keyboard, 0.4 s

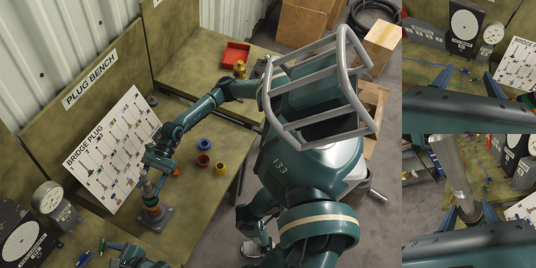R -190 1073 544, -39 48 -79, -90 -1 44, 54. L -288 1019 298, -82 46 35, 39 -1 92, 69. Base. Camera 1299, -1 81 58, 100 1 0

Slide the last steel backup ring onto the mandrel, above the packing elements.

R> z15
